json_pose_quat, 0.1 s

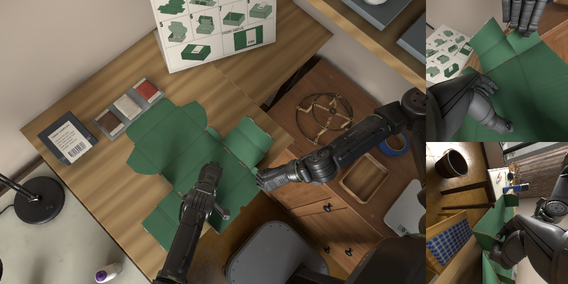R 421 -101 44, 59 -5 -81, 3 100 -4, 0, tips 15 31 90, 16 42 92, 6 37 54, -8 34 48, -18 34 44. L 515 12 14, 2 0 -100, -37 93 -1, 67, tips 12 2 104, 18 -78 105, 3 -77 105, -11 -79 102, -23 -80 90. Base. Camera 442 169 943, 17 -26 -95, -72 -69 6
{"right": {"position": [0.421, -0.101, 0.044], "rotation": [0.310, 0.009, 0.950, -0.022], "gripper": 0.000, "thumb": [0.015, 0.031, 0.090], "index": [0.016, 0.042, 0.092], "middle": [0.006, 0.037, 0.054], "ring": [-0.008, 0.034, 0.048], "little": [-0.018, 0.034, 0.044]}, "left": {"position": [0.515, 0.012, 0.014], "rotation": [0.012, -0.190, 0.982, -0.003], "gripper": 0.067, "thumb": [0.012, 0.002, 0.104], "index": [0.018, -0.078, 0.105], "middle": [0.003, -0.077, 0.105], "ring": [-0.011, -0.079, 0.102], "little": [-0.023, -0.080, 0.090]}, "base": [0.000, 0.000, 0.000]}

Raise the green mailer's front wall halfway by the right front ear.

{"right": {"position": [0.426, -0.101, 0.044], "rotation": [0.289, 0.008, 0.957, -0.022], "thumb": [0.018, 0.049, 0.078], "index": [0.020, 0.024, 0.076], "middle": [0.006, 0.038, 0.053], "ring": [-0.008, 0.035, 0.047]}, "left": {"position": [0.515, 0.014, 0.002], "rotation": [0.010, -0.191, 0.982, -0.001], "gripper": 0.065, "thumb": [0.013, -0.001, 0.105], "middle": [0.003, -0.077, 0.106], "little": [-0.023, -0.081, 0.089]}}
